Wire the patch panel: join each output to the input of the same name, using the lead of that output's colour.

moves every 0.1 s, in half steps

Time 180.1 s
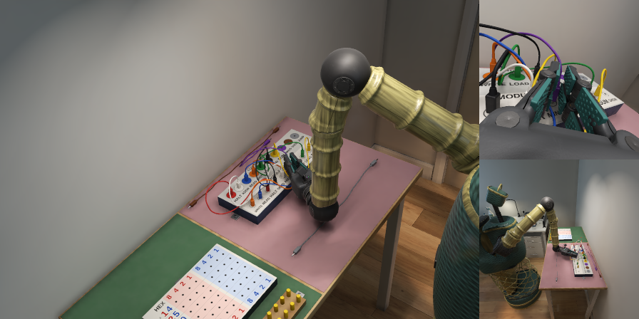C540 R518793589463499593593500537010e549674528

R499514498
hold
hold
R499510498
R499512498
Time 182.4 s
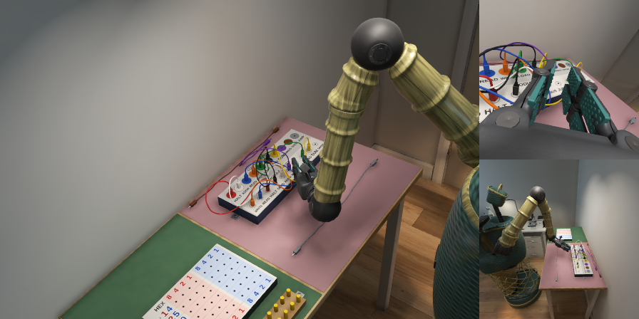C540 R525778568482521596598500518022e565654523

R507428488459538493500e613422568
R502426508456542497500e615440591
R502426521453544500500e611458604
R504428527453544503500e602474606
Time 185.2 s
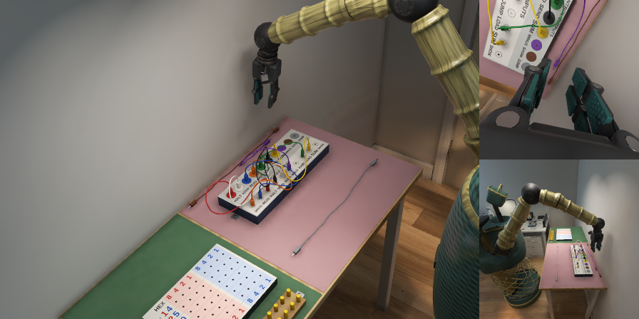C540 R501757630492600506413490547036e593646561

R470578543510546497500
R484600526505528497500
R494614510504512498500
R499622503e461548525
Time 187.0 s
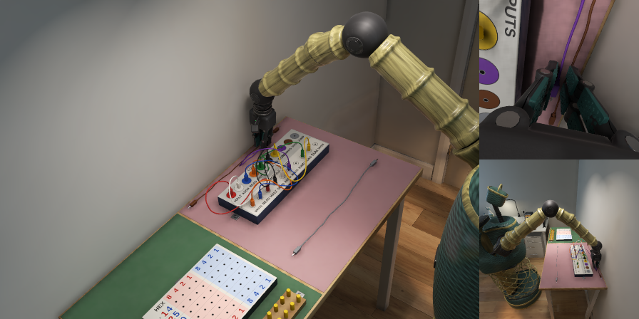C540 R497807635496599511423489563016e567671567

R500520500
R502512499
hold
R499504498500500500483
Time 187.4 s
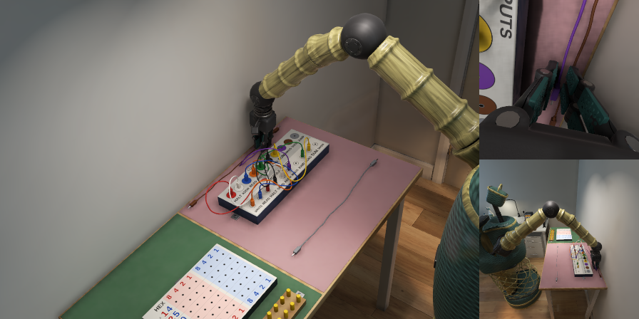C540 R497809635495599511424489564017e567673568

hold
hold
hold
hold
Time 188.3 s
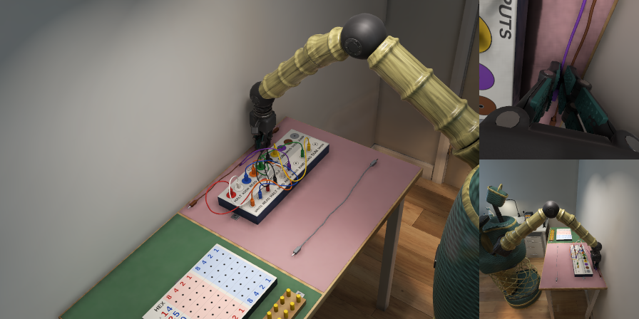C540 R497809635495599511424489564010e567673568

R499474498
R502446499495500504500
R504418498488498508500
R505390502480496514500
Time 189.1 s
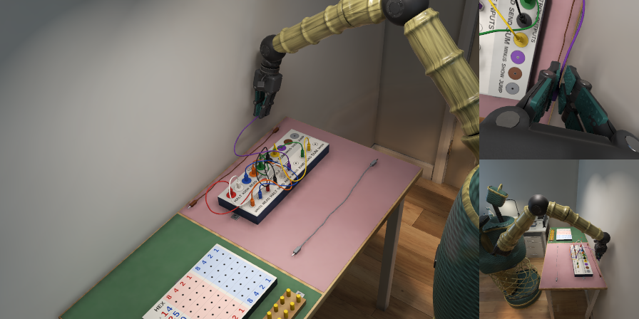C540 R498774636479597488423491563010e598658583

R518394500456494533500
R529430491454494533500
R536464483452496534500
R541498475450496535500e612566593
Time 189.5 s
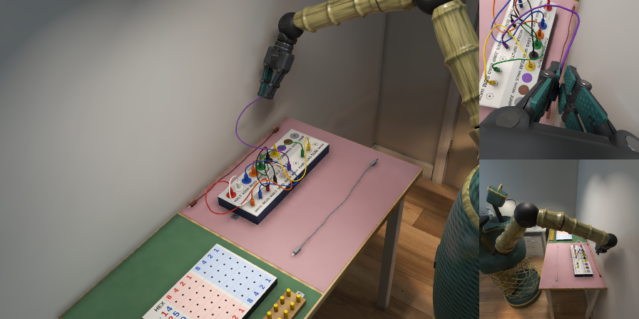C540 R504755634457578455423494563010e622663600

R543524475449496538500e603584593
R542540477449498538500e596604593
R541550480450498535500e588624591
R539558483452498534500e572632581
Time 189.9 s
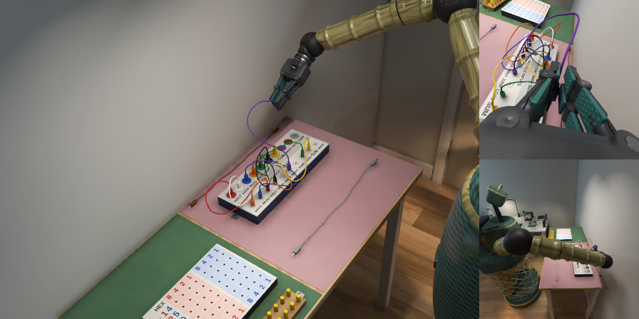C540 R513762629443544431422497563010e642683619

R533564486454498533500e555632567
R523566482464498526500e531614550
R511566481474500519500
R497558479485500510500
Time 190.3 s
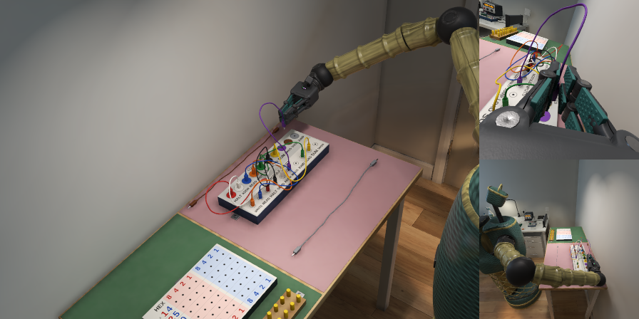C540 R518776626438512423422499562010e649706630

R490550478
R489536481500500500500
R491524486
R497512493
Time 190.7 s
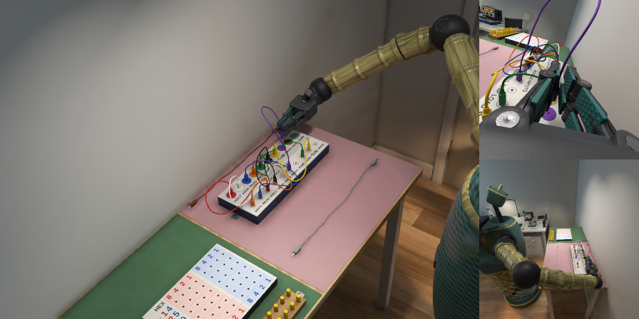C540 R516784623438509422422500562010e645711632

hold
hold
hold
hold
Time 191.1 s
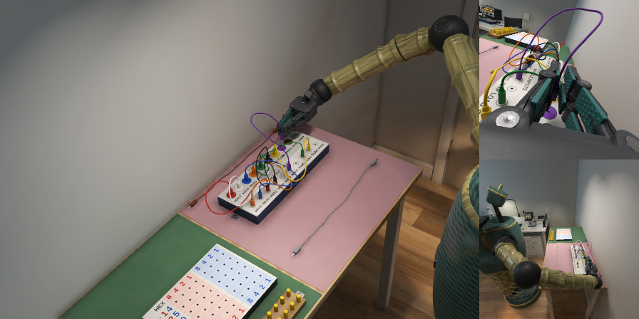C540 R516785623438509422422500563010e645712632

hold
R499498498
R498498496
hold
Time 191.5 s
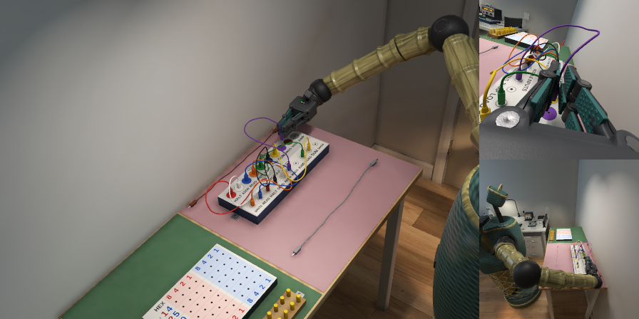C540 R516785622438509422422500563010e645711632

hold
hold
hold
hold
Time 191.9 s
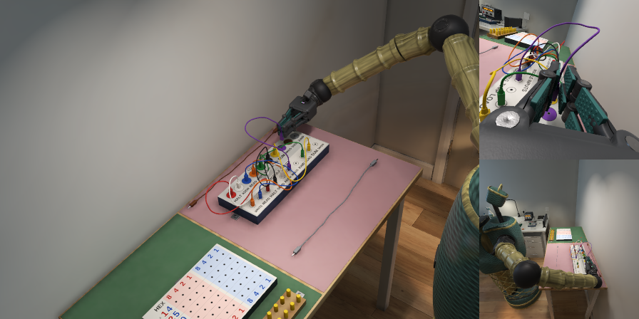C540 R516785622438510422422500563010e645711632

R499498498
hold
hold
hold
hold
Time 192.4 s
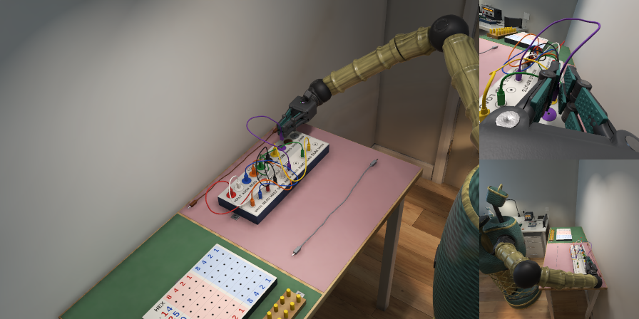C540 R516784622438510422422500563010e645711632

R498514501
R496528502
R496528502
R500520500
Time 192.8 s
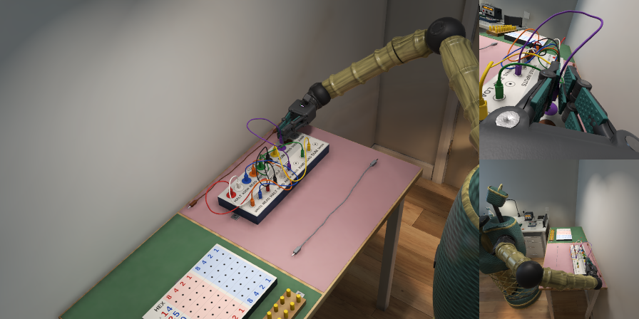C540 R515789623438509422422500562010e642714632

R501514497
R501512497
R499508498
hold
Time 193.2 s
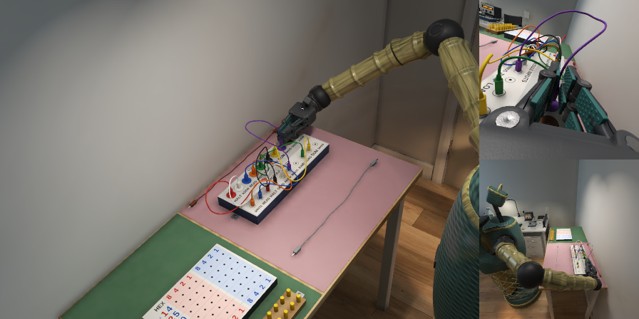C540 R515791623438509422422500563010e642715633

hold
hold
hold
R500508500
R502514499
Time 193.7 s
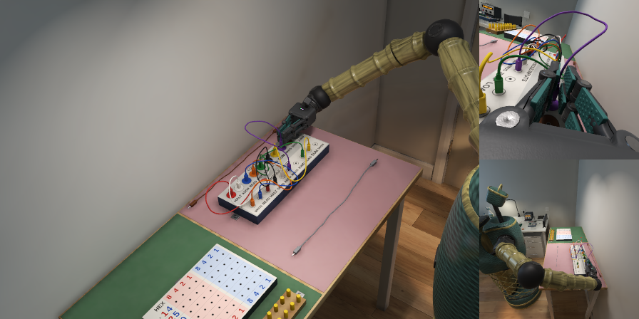C540 R515792623438509422422500563010e641715633

R502522499
R502524499
R500524500
hold
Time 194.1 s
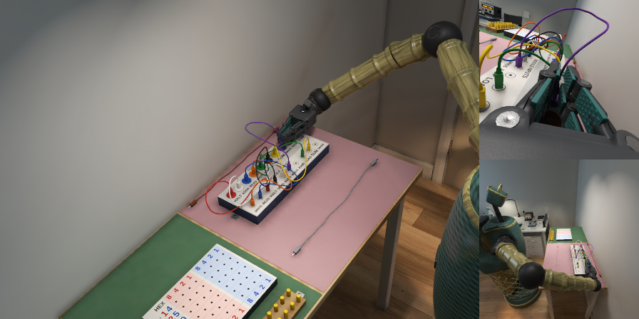C540 R515794623438508422422499563010e641717633

hold
hold
hold
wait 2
R500506500
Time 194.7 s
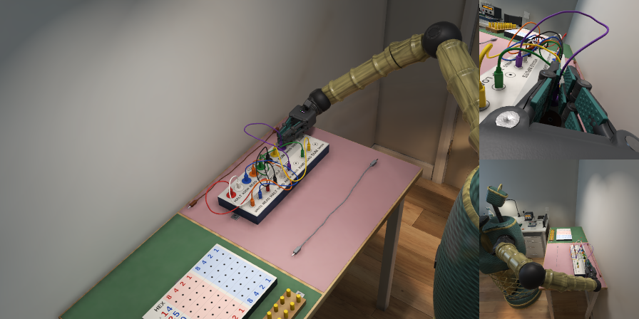C540 R515794623438508422422500563010e640717633

R500500500503500496512
R500498500
hold
hold
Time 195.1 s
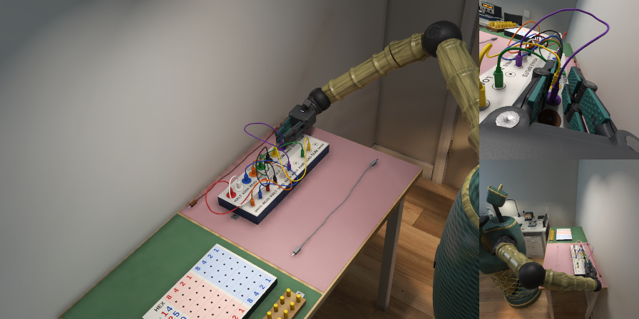C540 R515794623438509422422500562022e641716633

R501498497
R506496504
R513488514502500499500
R520472524509500496500
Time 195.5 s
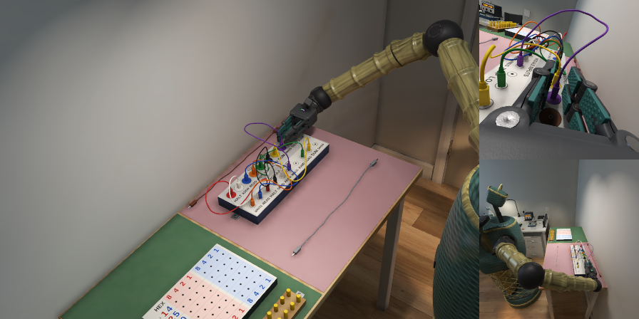C540 R517793624438510422422500563022e642715633

R525456533517500489508
R521448534527502482500
R511448532538502477500
R498456528546502471500
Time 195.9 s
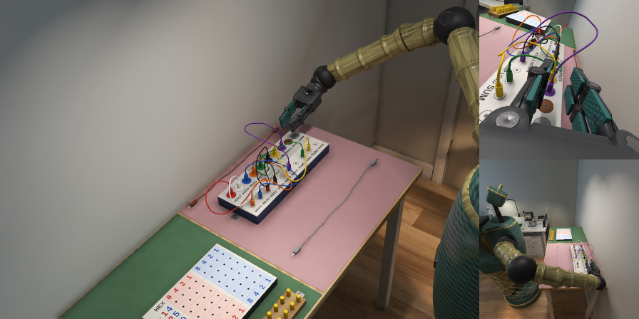C540 R521785631438527426423498563030e647701629

R486468527551502467500
R481478525554504465500
R479484526556506464500
R479492526554506465500
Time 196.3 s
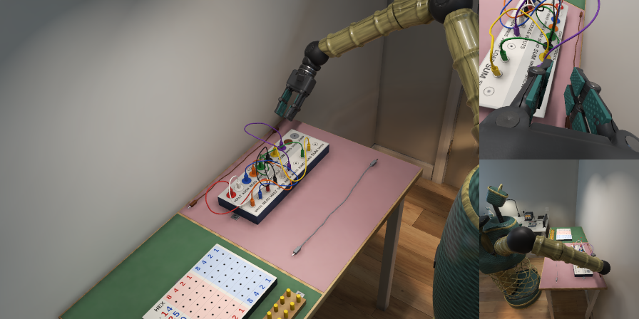C540 R518778638449569448423491563030e634676614

R478504528554506465500e398412409
R472522529554508465500e388434410
R469534528552510466500e380454414
R467544529551510468500e376476418
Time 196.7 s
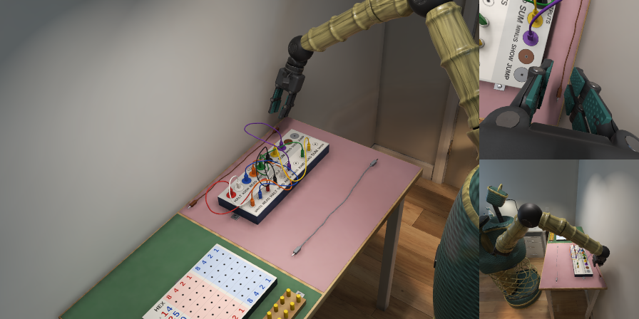C540 R513782645467593482424485563030e612662596

R468552531550510469500e376494422
R473560526542510473500e380512431
R478564519532508480500e386524440
R488564512521504488500e413528458
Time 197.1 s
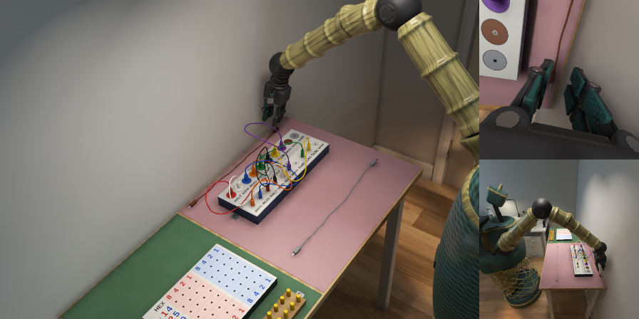C540 R507793651485598513425480563030e589663582

R494560505510502493500e445530482
R498548501505502497500e470526499
R500534500e486516503
R501516497e492508502
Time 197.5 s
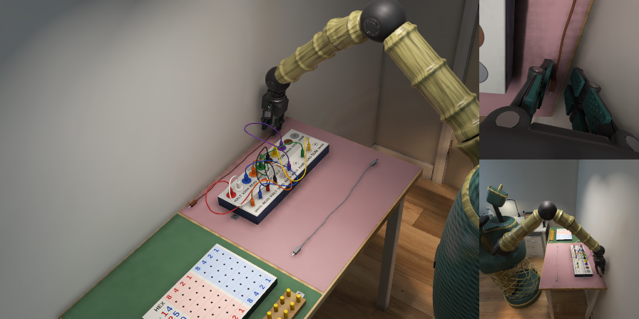C540 R506804652488598518425479562030e581669580

hold
hold
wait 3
R500500500
hold
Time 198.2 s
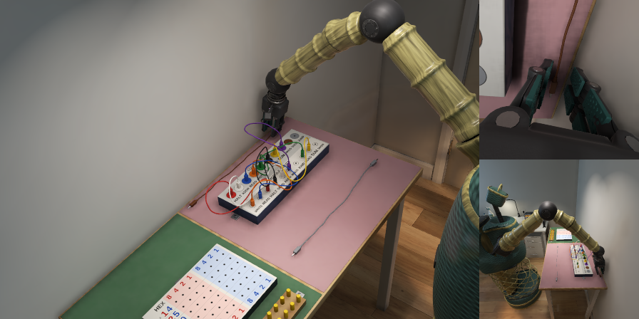C540 R506804652488598518425479562030e580669580

hold
hold
R501508497500498500488
R501518497500496500500
R502524499
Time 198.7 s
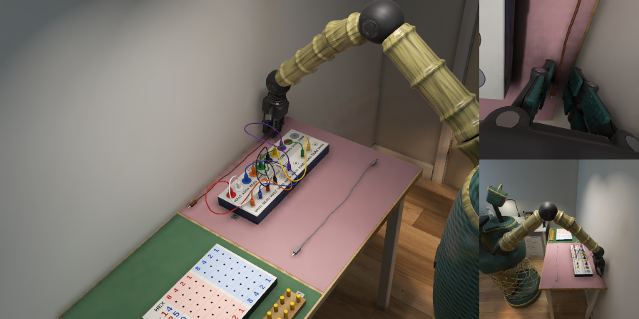C540 R506806652487598518424479561018e580670581

R500520500
R499510498
R499506498500500500482
hold
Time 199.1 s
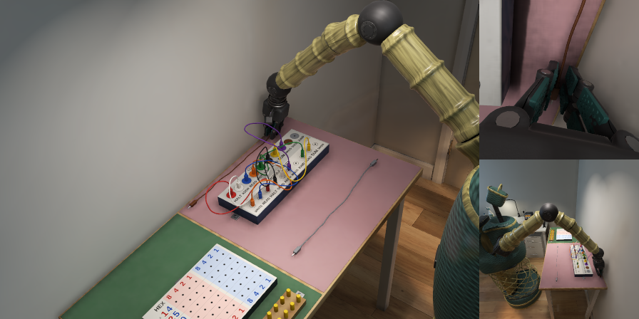C540 R506809652487598518424479561011e579671582

hold
hold
hold
hold
R500492500
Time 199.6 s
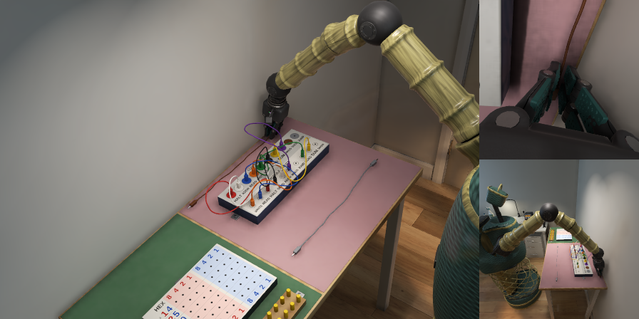C540 R506809652488598518424479561010e579671581

R502476499
R503448501498500501500
R506424504496498502500
R512402510495498503500
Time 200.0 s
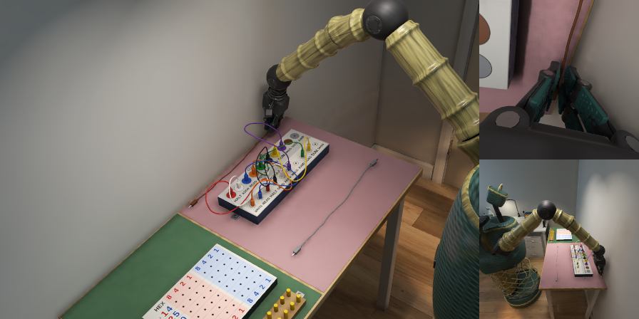C540 R507799652487598517423479561010e584666580

R518398514493498503500e567456510
R512430510495500503500e549472510
R504474505e518492505
hold
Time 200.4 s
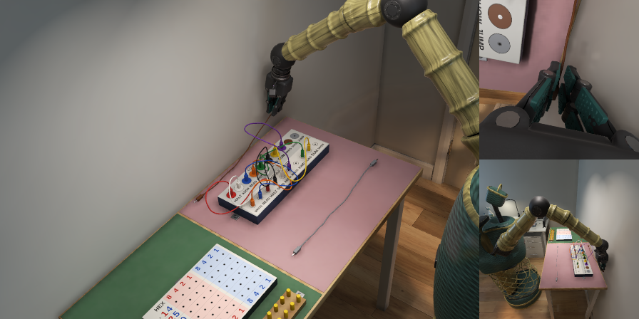C540 R510785654485598513424480561010e593660582

hold
hold
R517448512495498504500
R528398526490496507500
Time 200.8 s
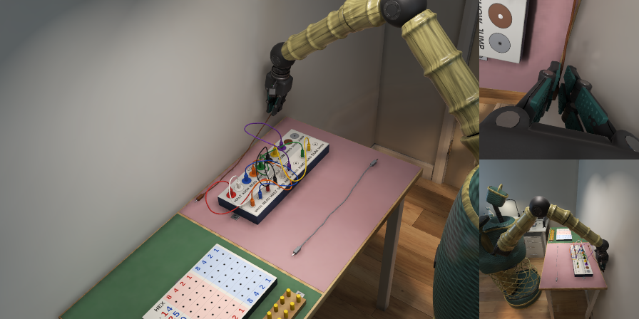C540 R510782655484598512423480561010e596659582

R538370533488496508500
R537376531487498506500
R531380532487498506500
R534380533489498505500e567488519
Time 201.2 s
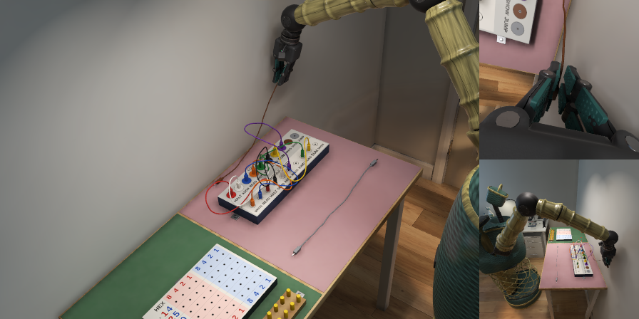C540 R518755662479598503423482561010e613653586

R536378534490498507500e562492519
R535380532488498508500
R533380531488496508500
R531380532487496506500
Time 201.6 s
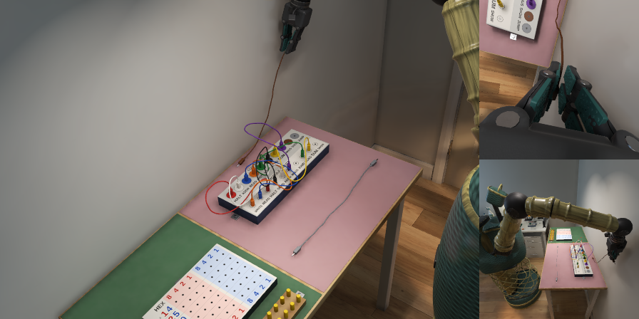C540 R525732669474596495423482562010e625651590

R534382528487498506500
R535388523490498507500
R541404502490498507500
R549426478487498506500e555488500
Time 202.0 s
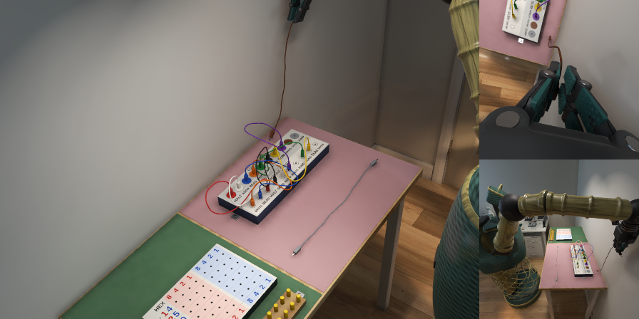C540 R532708675469594487423483562010e631652592

R560454449487498506500
R565474428488498508500
R563486423489498505500
R554492427491498504500
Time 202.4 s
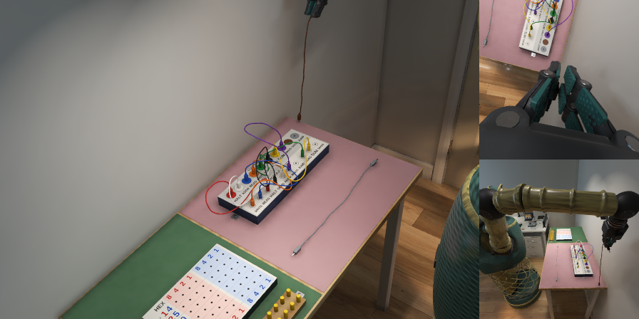C540 R547699662464591478423485562010e650645587

R544498434492498502500e544462450
R539500443492498502500e487444418
R534496450495498503500e453440403
R528496453496498502500e447450410
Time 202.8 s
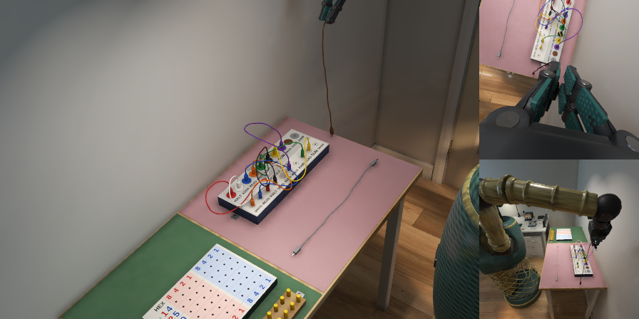C540 R555699652462588473423486562010e652635572

R530496457496498502500e451460422
R538498455495500503500e452464419
R551500440490500503500e448462401
R562494417490498503500e441464387
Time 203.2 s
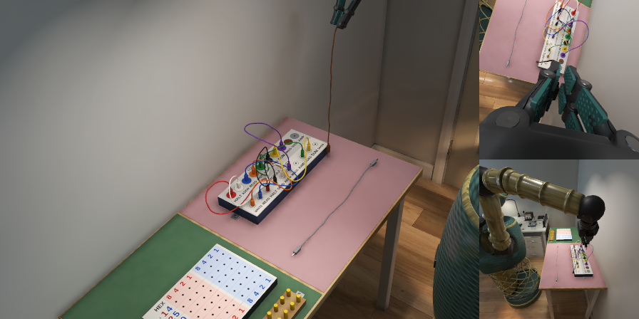C540 R563698642460586469423486562010e643626552

R569492404489496505500e442470384
R572494405489496505500e446480393
R565502415487498506500e455488413
R551512426485498505500e469494440
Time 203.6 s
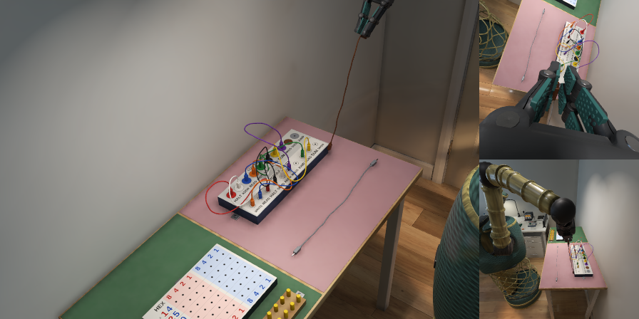C540 R578697622456581462423487562010e633621529

R521528447481496507500e487500486
R492546475480494510500e500506531
R461568506477496511500e496514573
R438582523476498514500e486524600
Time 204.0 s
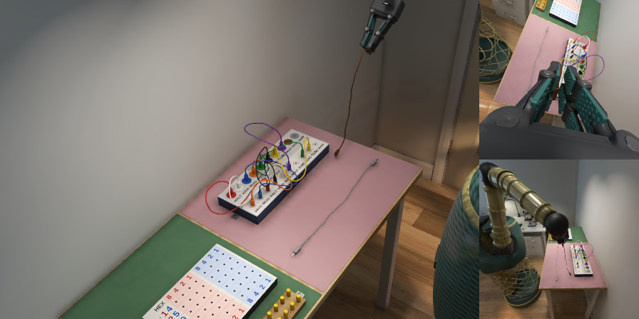C540 R579706614451571449422490562010e631622533

R427586529477498513500e480534610
R427586529478498515500e477542613
R427584529477498516500e475550614
R426586531477500516500
